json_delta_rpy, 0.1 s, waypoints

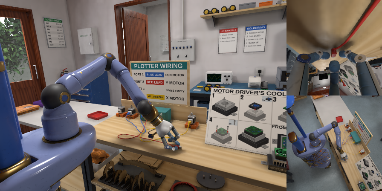R 400 -402 22, 22 -60 -77, 88 -22 42, 27, tips 0 -22 140, 20 11 147, 18 -10 95. Base. Camera -378 -693 485, 83 51 -24, 51 -86 -6

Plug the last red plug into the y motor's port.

{"arm": {"position": {"x": 1.4, "y": 2.9, "z": -1.2}, "thumb": {"thumb_x": 0.0, "thumb_y": 0.1, "thumb_z": 0.4}, "index": {"index_x": -0.1, "index_y": 0.4, "index_z": -0.6}, "middle": {"middle_x": -0.3, "middle_y": -0.4, "middle_z": -0.4}}, "base": {"forward": 0.0, "left": 0.4, "turn_left": 0.0}}
